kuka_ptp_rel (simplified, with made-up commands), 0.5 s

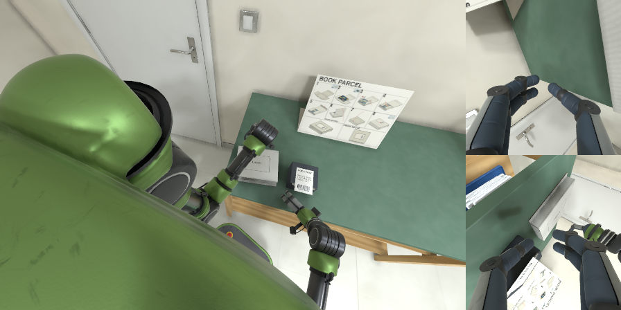R joints -21 -25 126 6 -68 -65, 389 0 83, 37 82 -43, -31 55 78, 29, tips 0 -24 145, 12 23 147, -12 22 147. L joints -3 0 117 -21 -106 4, 562 284 128, 75 34 -57, -63 13 -76, 14, tips 0 16 146, 12 -15 146, -12 -15 147. Torso joints 621. Base. Camera 82 43 809, 37 32 -87, 65 -76 0

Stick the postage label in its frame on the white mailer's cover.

R: PTP_REL {A1 6.48, A2 -0.36, A3 0.75, A4 5.30, A5 -4.24, A6 6.51}
R: GRIP(29.5)
L: PTP_REL {A1 0.34, A2 2.18, A3 -2.76, A4 4.62, A5 -0.92, A6 32.15}
L: GRIP(13.8)
